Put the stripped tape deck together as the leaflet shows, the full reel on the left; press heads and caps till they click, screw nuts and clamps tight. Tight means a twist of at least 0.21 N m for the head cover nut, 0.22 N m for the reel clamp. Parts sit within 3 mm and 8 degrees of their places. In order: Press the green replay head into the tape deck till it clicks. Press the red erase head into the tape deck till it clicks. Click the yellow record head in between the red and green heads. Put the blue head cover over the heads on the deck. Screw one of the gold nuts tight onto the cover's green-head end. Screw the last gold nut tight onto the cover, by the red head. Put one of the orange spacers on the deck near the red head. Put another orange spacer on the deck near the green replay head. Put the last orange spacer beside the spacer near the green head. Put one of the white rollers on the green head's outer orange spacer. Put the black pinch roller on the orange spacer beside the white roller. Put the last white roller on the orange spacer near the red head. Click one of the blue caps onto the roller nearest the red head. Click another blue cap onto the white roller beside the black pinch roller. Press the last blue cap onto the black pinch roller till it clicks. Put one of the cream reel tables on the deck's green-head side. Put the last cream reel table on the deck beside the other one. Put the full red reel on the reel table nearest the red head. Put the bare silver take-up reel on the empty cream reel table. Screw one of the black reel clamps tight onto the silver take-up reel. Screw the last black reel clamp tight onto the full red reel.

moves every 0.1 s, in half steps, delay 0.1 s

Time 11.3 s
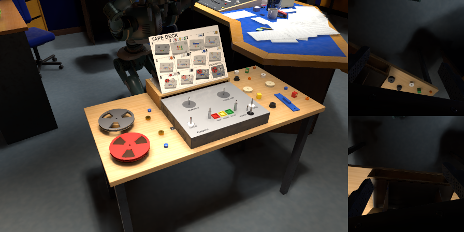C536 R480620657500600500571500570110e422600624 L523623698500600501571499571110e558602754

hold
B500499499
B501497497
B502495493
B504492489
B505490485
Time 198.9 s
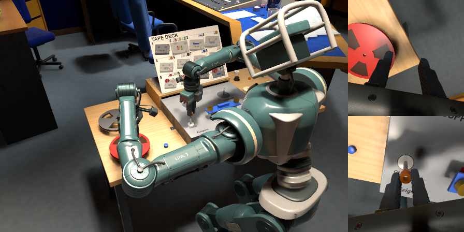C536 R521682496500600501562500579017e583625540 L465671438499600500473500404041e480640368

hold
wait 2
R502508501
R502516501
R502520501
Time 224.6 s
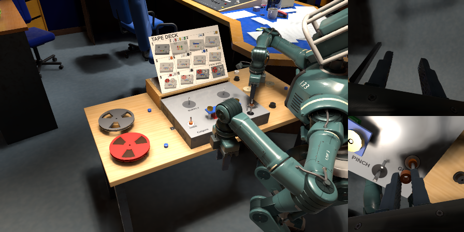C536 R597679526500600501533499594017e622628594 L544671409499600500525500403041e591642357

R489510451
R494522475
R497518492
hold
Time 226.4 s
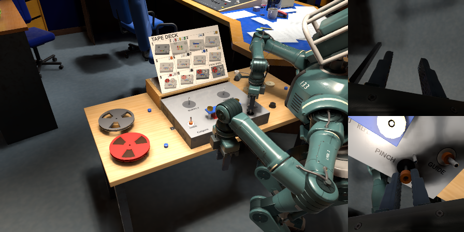C536 R595688516500600500533500594017e615633589 L544671409499600500525500403041e591641357

R500532500
R500528500
R500520500
R500510500
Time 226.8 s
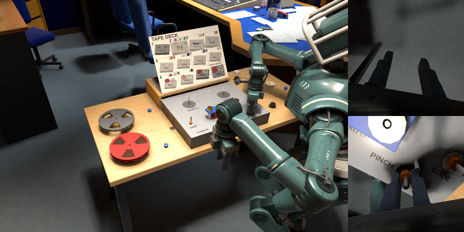C536 R595694516500600500533500594017e614636589 L544671409499600500525500403041e591641357

hold
hold
R500502500500500500515
R500502500500500500513
hold
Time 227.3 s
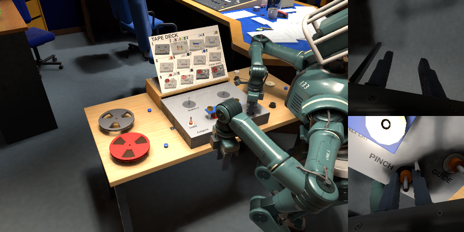C536 R595694516500600500533500594029e614636589 L544671409499600500525500403041e591641357

hold
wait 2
R500482500500502500520
R499462502
R500446509
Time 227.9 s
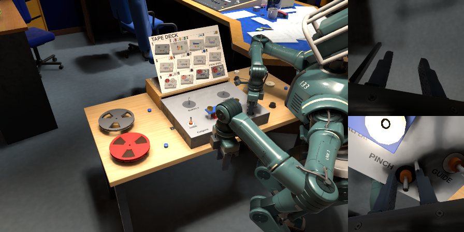C536 R595692516500600500534500594037e615634589 L544671409499600500525500403041e591641357

R504442520
R507456547
R511476573
R515488594
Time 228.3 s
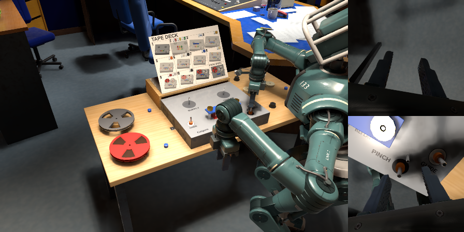C536 R596682523500600500534500594050e624631596 L544671409499600500525500403041e591641357

R519494605e607506559
R522500608
R523506606
R525512605
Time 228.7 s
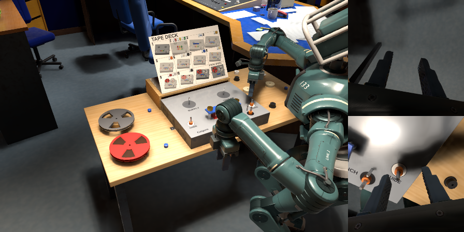C536 R600681545500600500534500594050e648634607 L544671409499600500525500403041e591641357

R530516605
R532520606
R532520604
R535518603
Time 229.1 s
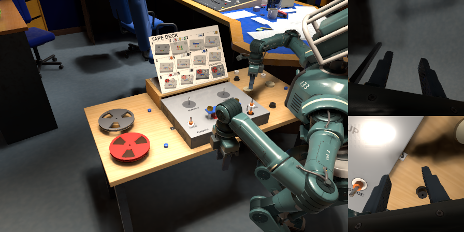C536 R606685568500600500534500594050e671639610 L544671409499600500525500403041e591641357

R538516602
R540516601
R541516599502502501500
R544516598
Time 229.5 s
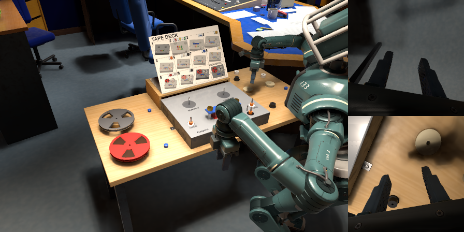C536 R614688589500600500534500594050e689641607 L544671409499600500525500403041e591641357

R548516598
R552516595
R552516595e544508480 Le500498500
R554516594
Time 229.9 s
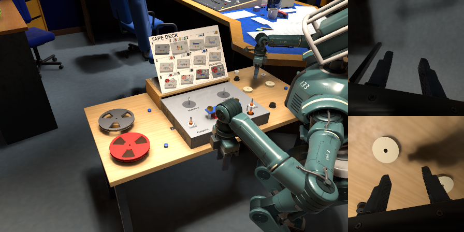C536 R625692610500600500535500594050e701642602 L544671409499600500525500403041e591641357

R556516591
R560516590
R559516588
R557514583500502500500e512504492
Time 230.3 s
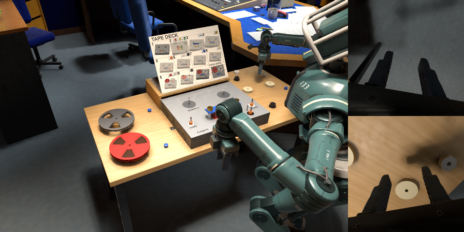C536 R637695630500600500535500594050e707642599 L544671409499600500525500403041e591641357

R550514570e506506496 Le497504501
R533518548
R517522525
R507516510
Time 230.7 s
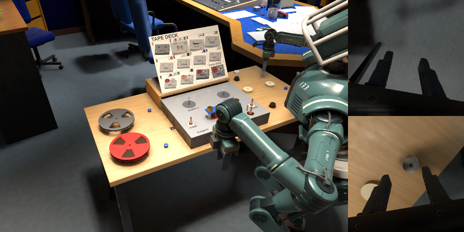C536 R646699642500600500535500594050e707643599 L544671409499600500525500403041e591642357

hold
hold
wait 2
R499510497
R499524497
